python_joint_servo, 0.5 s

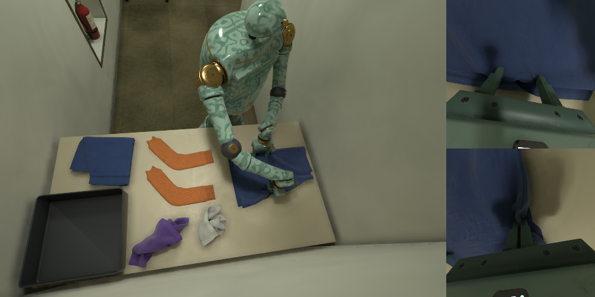R joints 67 22 -78 54 95 -91 -2, 569 -208 21, -1 -1 -100, 88 -48 -1, 3. L joints 32 -6 -62 86 43 -104 66, 392 -116 24, 29 -20 -94, -51 -86 2, 69. Torso joints 368. Base. Camera 544 -691 1186, -25 35 -90, 66 74 10
right.servo_j([1.177, 0.380, -1.366, 0.942, 1.661, -1.586, -0.041])
right.gripper.move(0.003)
left.servo_j([0.551, -0.113, -1.078, 1.502, 0.743, -1.808, 1.151])
left.gripper.move(0.069)
torso.move(0.368)
base.move(0.000, 0.000, 0.000)

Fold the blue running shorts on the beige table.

right.servo_j([1.176, 0.378, -1.366, 0.939, 1.660, -1.583, -0.042])
right.gripper.move(0.000)
left.servo_j([0.545, -0.109, -1.078, 1.512, 0.745, -1.817, 1.155])
